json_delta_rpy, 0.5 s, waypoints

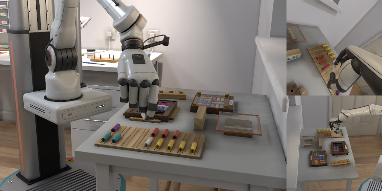R 695 -129 56, 0 -1 -100, 84 -53 1, 21, tips 24 37 155, 24 95 156, 9 64 91, -14 60 81, -31 59 73. Base. Camera 1339 -787 377, -68 68 -27, 71 71 1

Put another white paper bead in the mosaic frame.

{"arm": {"position": {"x": -34.7, "y": 60.7, "z": 0.5}, "rotation": {"roll": 0.8, "pitch": 0.1, "yaw": 22.1}, "grip": 0.04, "thumb": {"thumb_x": 0.4, "thumb_y": 6.0, "thumb_z": -1.9}, "index": {"index_x": 0.9, "index_y": -5.9, "index_z": -1.9}, "middle": {"middle_x": 0.0, "middle_y": 0.0, "middle_z": -2.0}, "ring": {"ring_x": 0.0, "ring_y": 1.0, "ring_z": -2.0}, "little": {"little_x": 0.0, "little_y": 1.0, "little_z": -1.0}}}
